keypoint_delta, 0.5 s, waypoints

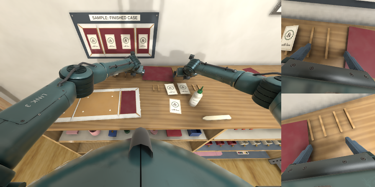R 296 466 589, 14 78 62, 99 -9 -10, 109. L -46 461 618, -5 77 63, 99 12 -8, 109. Base. Head 0 48. Camera 487, 0 74 67, 100 0 0

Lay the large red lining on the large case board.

R496468498494500501503501501 L502469498507499498498500500 E500500
